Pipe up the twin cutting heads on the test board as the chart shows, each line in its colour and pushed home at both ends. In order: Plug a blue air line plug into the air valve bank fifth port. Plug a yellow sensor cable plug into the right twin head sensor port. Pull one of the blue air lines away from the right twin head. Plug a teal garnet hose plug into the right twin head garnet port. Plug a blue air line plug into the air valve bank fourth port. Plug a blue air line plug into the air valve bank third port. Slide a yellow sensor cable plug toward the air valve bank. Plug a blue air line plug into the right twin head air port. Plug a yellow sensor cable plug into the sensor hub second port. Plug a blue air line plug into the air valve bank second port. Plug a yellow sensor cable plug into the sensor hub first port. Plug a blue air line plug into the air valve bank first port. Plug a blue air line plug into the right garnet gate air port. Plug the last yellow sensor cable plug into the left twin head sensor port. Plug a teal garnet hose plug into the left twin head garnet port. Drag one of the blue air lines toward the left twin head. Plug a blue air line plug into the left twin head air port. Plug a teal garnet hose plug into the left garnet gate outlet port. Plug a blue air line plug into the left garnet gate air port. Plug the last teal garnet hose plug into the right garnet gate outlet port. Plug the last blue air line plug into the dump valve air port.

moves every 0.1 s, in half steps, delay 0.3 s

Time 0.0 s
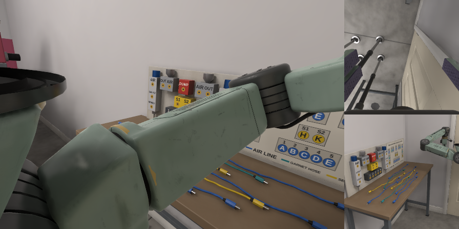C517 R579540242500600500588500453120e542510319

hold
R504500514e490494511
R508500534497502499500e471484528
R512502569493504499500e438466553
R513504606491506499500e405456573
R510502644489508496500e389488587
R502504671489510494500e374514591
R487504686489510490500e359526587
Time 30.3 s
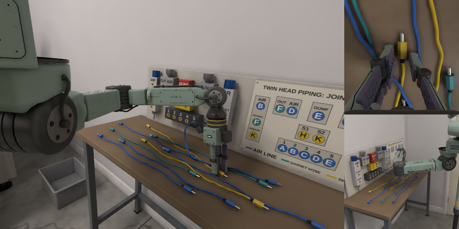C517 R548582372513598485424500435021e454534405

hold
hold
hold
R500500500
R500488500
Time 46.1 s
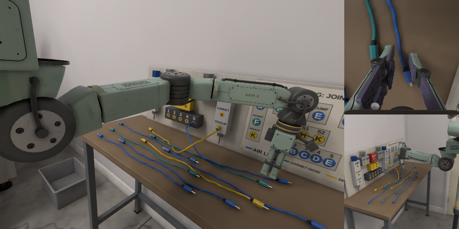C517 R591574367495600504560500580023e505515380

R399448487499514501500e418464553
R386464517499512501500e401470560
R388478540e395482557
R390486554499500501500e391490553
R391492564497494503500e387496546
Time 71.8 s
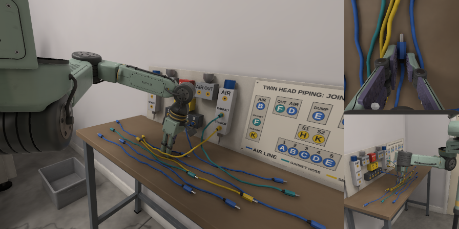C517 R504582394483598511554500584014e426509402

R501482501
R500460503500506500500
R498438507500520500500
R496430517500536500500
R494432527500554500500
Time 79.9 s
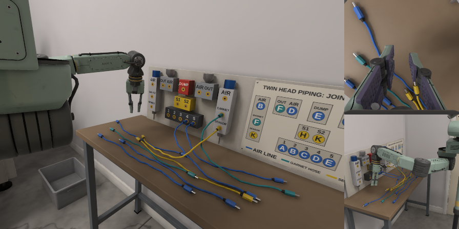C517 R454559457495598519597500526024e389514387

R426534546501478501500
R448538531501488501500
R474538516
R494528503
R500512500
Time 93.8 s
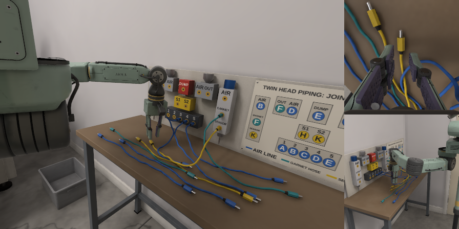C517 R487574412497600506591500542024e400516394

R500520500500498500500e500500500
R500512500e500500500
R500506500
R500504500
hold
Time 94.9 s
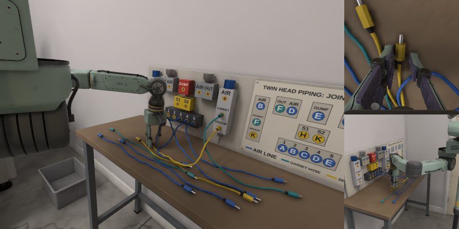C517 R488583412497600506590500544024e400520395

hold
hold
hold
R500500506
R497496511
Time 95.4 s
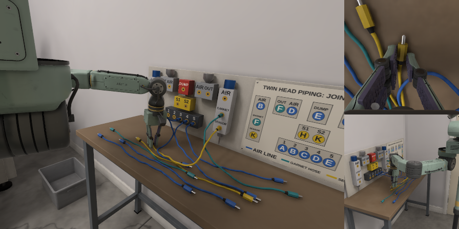C517 R488583412497600506590500544014e400520395

R489492524
R483488537
R479488551500496500500
R476490563501492499500
R474494570503488500500
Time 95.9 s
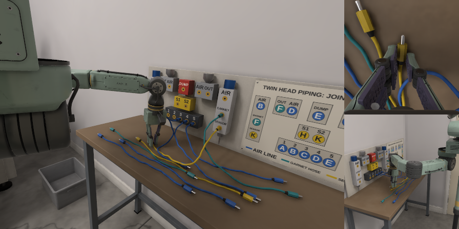C517 R486582415497600506590500544013e399520394

R475496571501488501500e504494502
R480498573500486500500e510494505
R484498574501486499500
R485500576503486500500
R488500576501488501500
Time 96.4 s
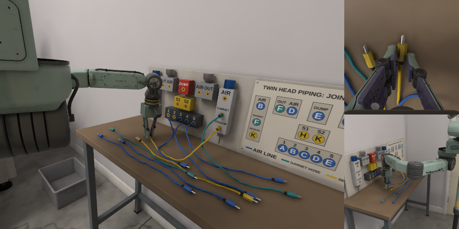C517 R480580432496600506586500551013e399519394

R491502570501492501500
R490506560
R489508548503498500500
R489510532e504502502
R491508517e500498500
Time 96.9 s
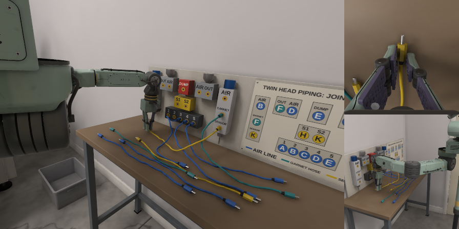C517 R477580449496600505580500560013e404521397

hold
hold
hold
hold
hold
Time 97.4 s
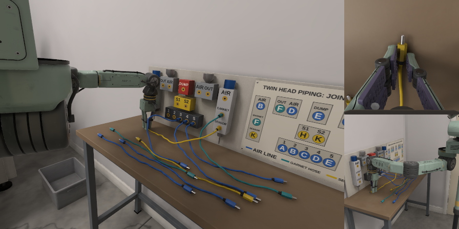C517 R475582456496600506580500560013e405521398

hold
hold
hold
hold
hold
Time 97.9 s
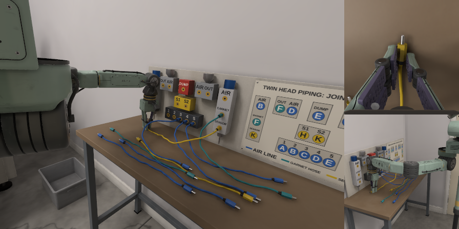C517 R475582456496600506580500560013e405521398

hold
R500500500499500499510
hold
hold
hold
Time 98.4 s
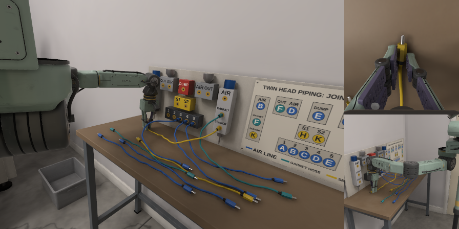C517 R475582456496600506580500560013e405521398

hold
R500488500
R500474500500504500500
R499452499500516500500
R497434497500528500500
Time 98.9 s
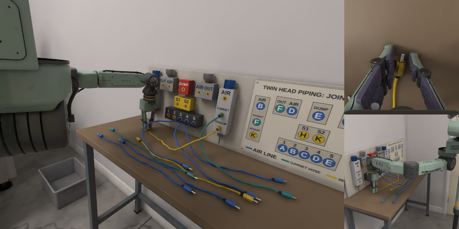C517 R475582456496600506580500560023e405522398

R492418491500542500500e491458490
R487414482500552500500e484456485
R492424467500560500500e480464483
R504442451499562501500e477480483
R520466441499562501500e485490489
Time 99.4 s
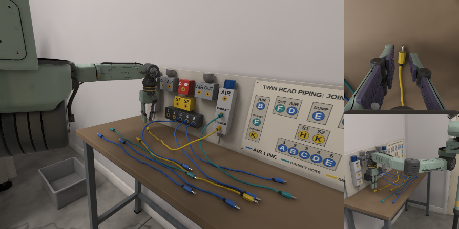C517 R474567455498600507591499541023e403513395

R530482438499562501500e489500494
R536492435499564501500e496504498
R537496437499562501500e499506501
R538500438497562500500e499508501
R535502441497562500500e504510504
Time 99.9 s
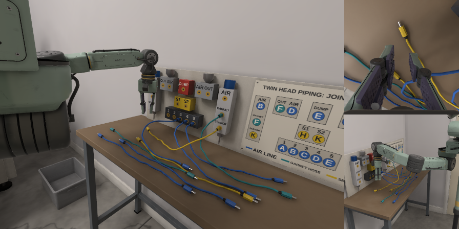C517 R476556443501600507600500492023e400510393

R537504442499564499500e508512506
R538504441500566500500
R538506441499564501500
R538506441499564501500
R537506445500562500500e522510512
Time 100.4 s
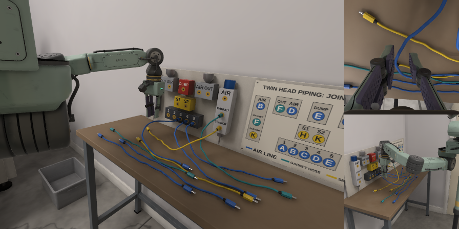C517 R486556426504600505577500436023e401513394

R538506444499564499500e525508513
R538508441497562500500
R540508440499562501500
R540508440500562500500
R543510437500562500500e539508516
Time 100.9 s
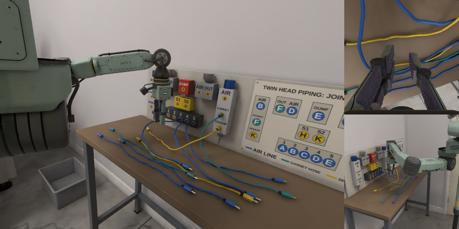C517 R496557411506600502529500404023e406516397

R544512433500562500500
R547512430500562500500
R550514425499560501500
R553518422499556501500e570508517
R552528423500544500500e564508514
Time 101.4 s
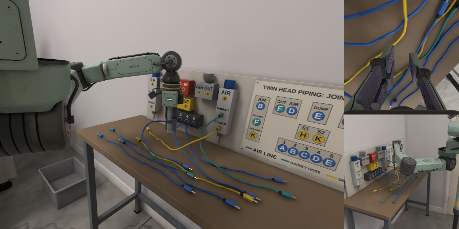C517 R506559397505600500480501402023e414518401

R543536434499526499500e555514510
R526540457499512499500e532518506
R512536481
R501524499
R500510500500500500500
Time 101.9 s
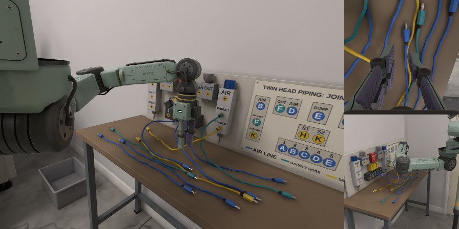C517 R519566376504600497441500420023e432522405

hold
hold
R494514503501496501500
R490530504503494503500
R488542505503492503500
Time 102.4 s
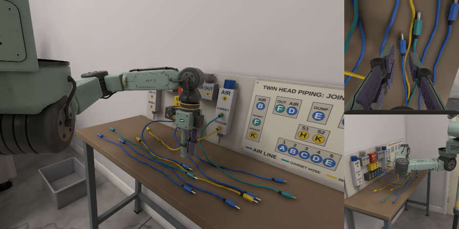C517 R520571375504600497440500420023e433524405

R490542504501492504500
R491534502
R496528501
R500516500
R500510500
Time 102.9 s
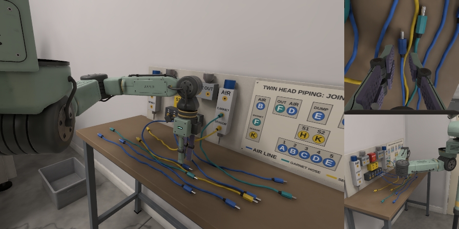C517 R518579376501600499445500417023e431527405

R500504500
R500502500
hold
hold
R500500500500500500477
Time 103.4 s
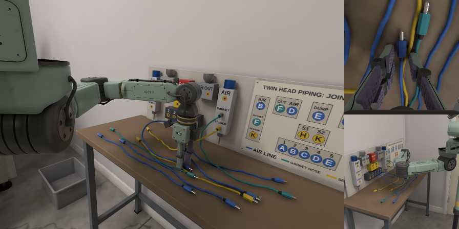C517 R517582376501600499445500417023e431529405

hold
hold
hold
hold
hold
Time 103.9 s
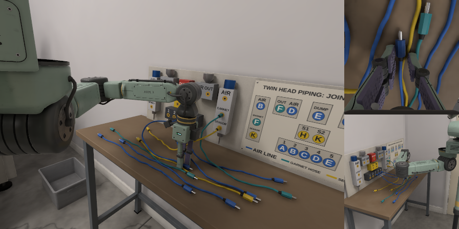C517 R518582376501600499445500417014e431529405

hold
hold
R500494500
R500480500
R501456501501496499500e500470500
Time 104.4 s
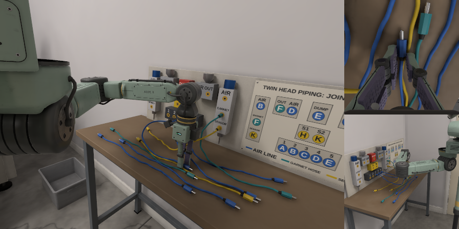C517 R518582376501600499445500417014e431529405

R501434501500488500500e504458499
R506416503500472500500e504450499
R512410508499456499500e510448496
R521410514499444499500e514442495
R522420515499440499500e516444494
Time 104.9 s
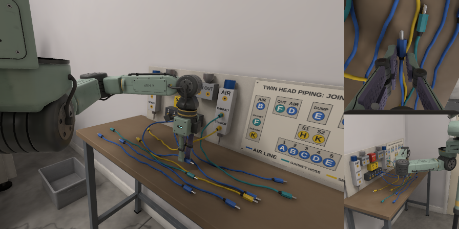C517 R518572377502600499449500414013e432522405

R526424517500436497500e515444492
R527430518500436497500e515444489
R529432520500436497500
R531434523500436497500
R533436524502436496500
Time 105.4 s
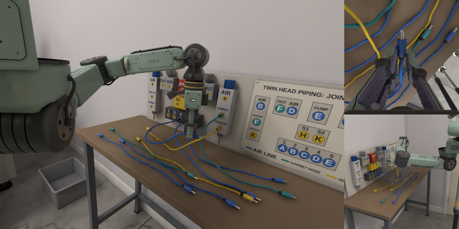C517 R523551380504600500498500400013e436507403

R537434526502434496500e528442480
R541434527503438497500e534442478
R548432535503440497500e542444475
R552446542501450499500e548458478
R556466552501462499500
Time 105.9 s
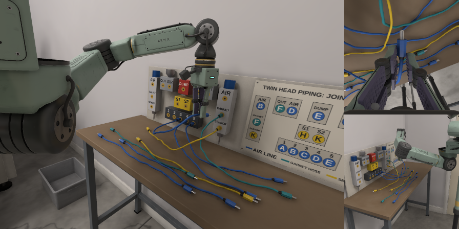C517 R531533386506600504553500415013e443493399

R547492549501480499500
R536508540501492499500
R519512524
R507508510
R501502501501500499500
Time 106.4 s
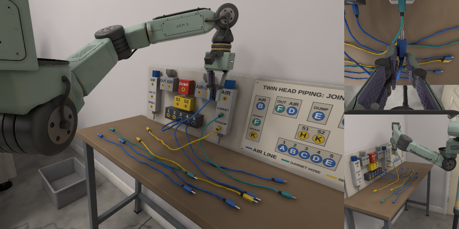C517 R544524397505600506578500437013e455488395

R500500500
hold
R504502504
R512500513500498500500
R520500522
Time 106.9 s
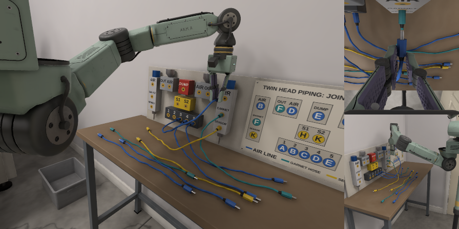C517 R546525399506600507578500437013e455489396

R523500525500498500500e524498494
R520500522
R515500519
R511500515
R507500510
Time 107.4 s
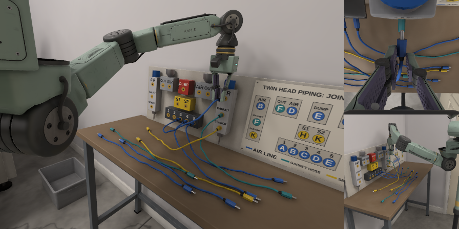C517 R550526404505600506579500438013e460489395

R505500506
R504500504501498499500
hold
hold
R507500507
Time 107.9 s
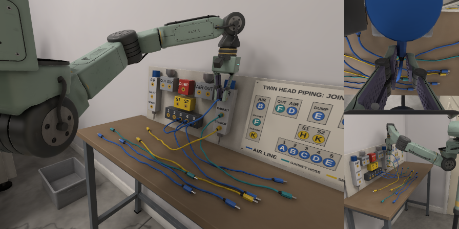C517 R552526406505600506579500438013e462490395

R509500510
R511500515503500497500
R511502515
R512502516
R512502516
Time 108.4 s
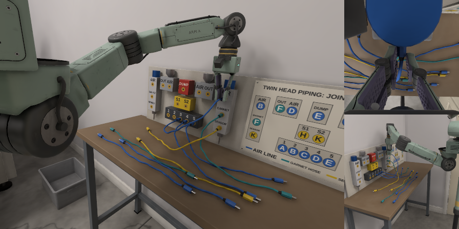C517 R552526407505600506579500439013e463490395

hold
hold
R504500504
R499500499501500499500
R497500497
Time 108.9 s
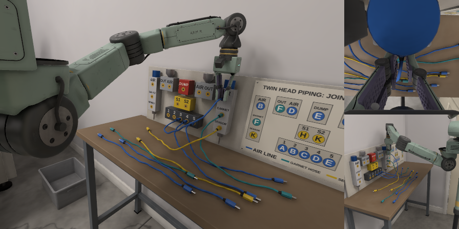C517 R553526408505600506579500439013e464491394

hold
hold
R499498499500500500510
hold
hold
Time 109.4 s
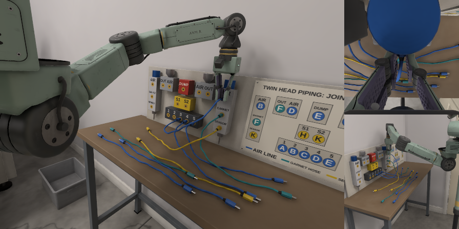C517 R553526408506600507579500439013e463491395

R499500499
R499500499
R496488496
R488474487
R473464468e476472492
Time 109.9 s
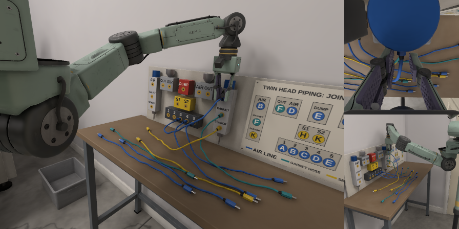C517 R553526408506600507579500439024e463490395

R456462451e459468494
R433472453499498501500e435476500
R409488469499494501500e413488506
R394504499499480501500e399496505
R387510522499468501500e392502501
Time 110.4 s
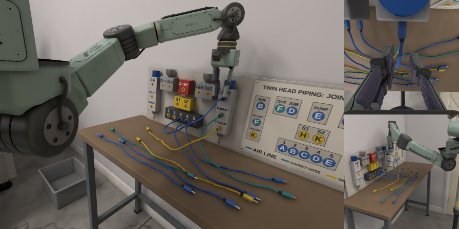C517 R546518400506600507579500439024e454485394

R385516534497456503500e393504495
R388518537496452501500e397504488
R394522535496448501500e404504484
R398530533499446501500e410506479
R404540531499444501500e418508478
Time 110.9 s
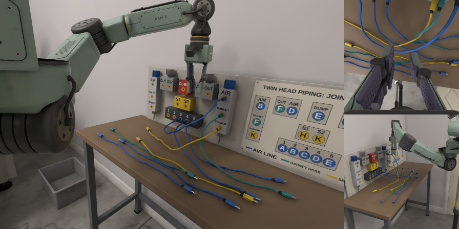C517 R522519402504600508590500456024e433485394

R411550530497444503500e425516479
R418560526497444503500e432542494
R427572523499444501500e436552496
R432584521499444499500e440548490
R441590518499448499500e447532483
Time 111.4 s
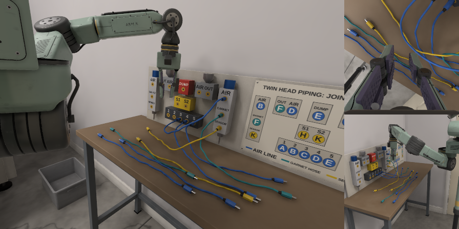C517 R496528410500600507600500502024e410487389

R444598516499452501500e453532484
R447604516499458501500e457536485
R455598513500470500500
R468586510500482500500
R484564503
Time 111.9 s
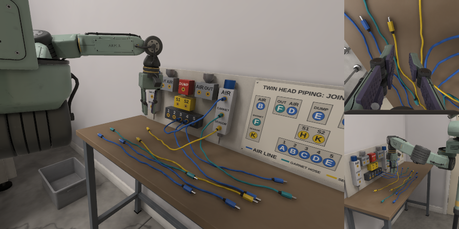C517 R478553415497600505586500551024e393500385

R494546503500498500500
R500524500
hold
hold
hold
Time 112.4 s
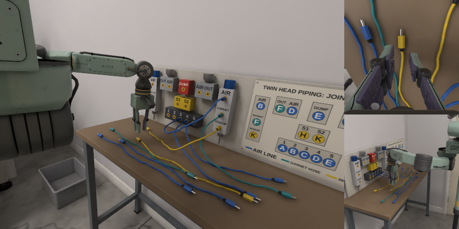C517 R473570417497600504580500561024e389508385

R501514499507500505500
R501530499514498509500e514486506
R503542497516496512500
R502542496516496512500
R502538496
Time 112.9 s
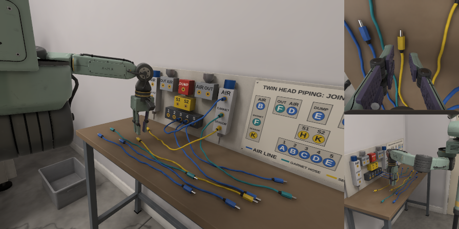C517 R473571417496600506580500560024e389508385

R501528499504500504500
R500518500
R500512500500500500500
hold
R500504500
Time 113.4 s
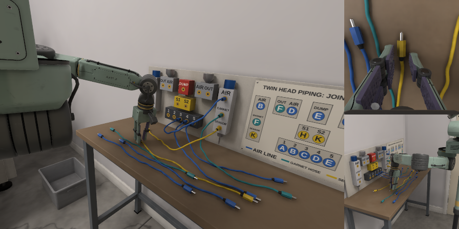C517 R473582416487598516578500562024e394507389

hold
hold
R500504500500500500476
hold
hold
hold
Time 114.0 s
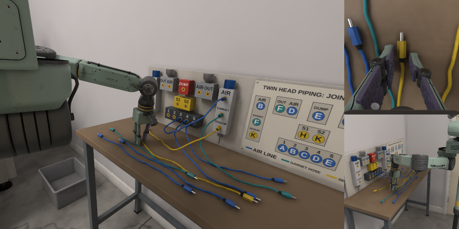C517 R473582416488598516578500562023e393508388

hold
hold
hold
hold
R501494501
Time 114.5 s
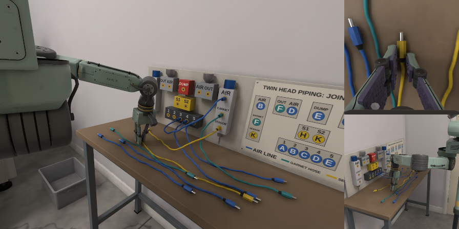C517 R473582416487598515578500562014e394508389

R501480501
R501456501500506500500
R503432500500516500500e495466486
R508418500500532500500e495462483
R515410502500548500500e496466484
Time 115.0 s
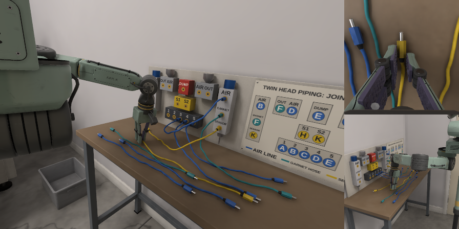C517 R473578416488598516579500561013e393506388

R522414504500558500500e499478490
R529420506500564500500e502486496
R534432504500566500500e508494503
R542436505500568500500
R549444507500566500500
